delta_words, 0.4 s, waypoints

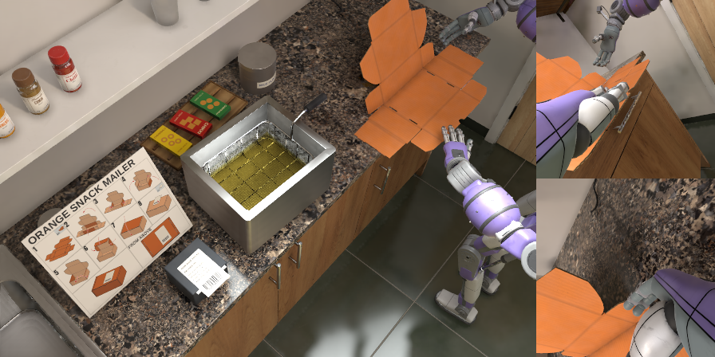R 606 1205 1378, -69 8 -72, -48 69 54, 81, tips 15 -1 125, 21 95 126, 4 95 125, -13 95 121. L 553 1334 947, 4 94 33, -12 33 -94, 30, tips 56 -104 74, 27 -144 96, 4 -153 102, -17 -145 98. Base. Camera 2234, 0 83 55, 100 1 0

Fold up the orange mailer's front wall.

R left 1 down 3 near 8 tipaway 10 ccw 7 tipleft 2 open 15t500491499i500508499m500510500r500509500 L right 8 down 1 tipaway 1 cw 1 close 1t500500500i500500500m500501500r500500500 B500500500
